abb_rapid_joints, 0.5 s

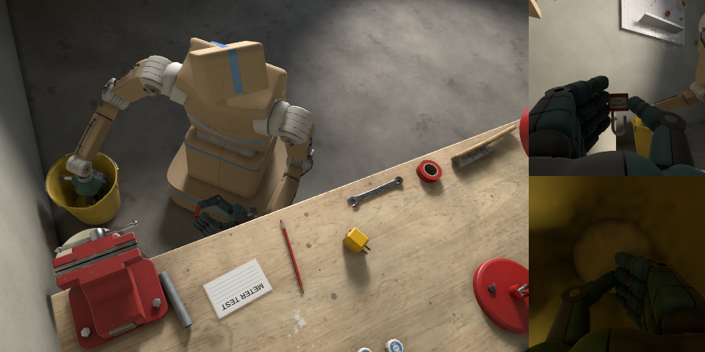R joints 8 43 83 44 -66 160, 381 -519 83, 0 0 -100, -95 -30 0, 0, tips 0 -13 179, 43 7 183, 14 7 183, -14 7 183, -43 7 183. L joints 1 9 113 123 -67 -12, 433 50 490, 34 -86 38, -93 -37 0, 32, tips 0 34 180, 43 -25 183, 14 -25 183, -14 -25 183, -43 -25 183. Torso joints 28. Camera 916 290 1707, -51 -7 -86, -34 93 13
T_ROB_R: MoveAbsJ [7.7,43.1,83.1,43.6,-65.9,160.3], vmax, fine, tool0;
T_ROB_R: g_MoveTo 0.0;
T_ROB_R: Set_thumb [0.0,-12.8,179.3];
T_ROB_R: Set_index [42.7,6.7,182.9];
T_ROB_R: Set_middle [14.2,6.7,182.9];
T_ROB_R: Set_ring [-14.2,6.7,182.9];
T_ROB_R: Set_little [-42.7,6.6,182.9];
T_ROB_L: MoveAbsJ [1.4,8.9,113.2,123.1,-67.3,-12.3], vmax, fine, tool0;
T_ROB_L: g_MoveTo 32.4;
T_ROB_L: Set_thumb [0.0,33.6,180.1];
T_ROB_L: Set_index [42.7,-24.7,183.1];
T_ROB_L: Set_middle [14.2,-24.6,183.1];
T_ROB_L: Set_ring [-14.2,-24.8,183.1];
T_ROB_L: Set_little [-42.7,-24.6,183.1];
Set_torso [28.4];

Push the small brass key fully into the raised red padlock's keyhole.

T_ROB_R: MoveAbsJ [1.5,53.1,99.9,43.8,-72.3,143.8], vmax, fine, tool0;
T_ROB_R: Set_thumb [0.0,11.1,166.4];
T_ROB_R: Set_index [42.7,-3.8,178.2];
T_ROB_R: Set_middle [14.2,-3.8,178.2];
T_ROB_R: Set_ring [-14.2,-3.8,178.2];
T_ROB_R: Set_little [-42.7,-3.8,178.2];
T_ROB_L: g_MoveTo 17.4;
T_ROB_L: Set_thumb [0.0,8.6,172.1];
T_ROB_L: Set_index [42.7,-13.5,179.6];
T_ROB_L: Set_middle [14.2,-11.8,178.3];
T_ROB_L: Set_ring [-14.2,-11.8,178.1];
T_ROB_L: Set_little [-42.7,-13.5,179.6];
